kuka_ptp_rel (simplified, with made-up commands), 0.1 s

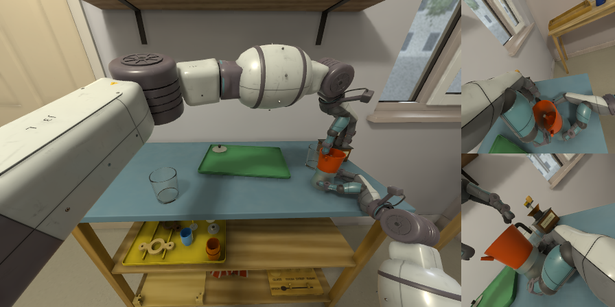R joints 51 14 7 110 46 -52 59, 837 -218 920, 49 85 -20, 87 -50 1, 66, tips 21 13 153, 33 96 155, 9 101 155. L joints 141 11 -97 76 93 -57 26, 840 -209 1063, -1 -1 -100, -73 68 0, 89, tips 21 -3 153, 34 -112 155, 9 -112 155. Torso joints 325. Camera 254 24 1303, 85 22 -47, 26 -97 0

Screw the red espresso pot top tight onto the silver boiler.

R: PTP_REL {A1 0.00, A2 -0.01, A3 -0.01, A4 0.05, A5 -0.04, A6 -0.02, A7 0.03}
R: GRIP(50.5)
L: PTP_REL {A1 1.56, A2 -1.08, A3 -1.73, A4 0.95, A5 -3.29, A6 -2.58, A7 11.09}
L: GRIP(88.9)
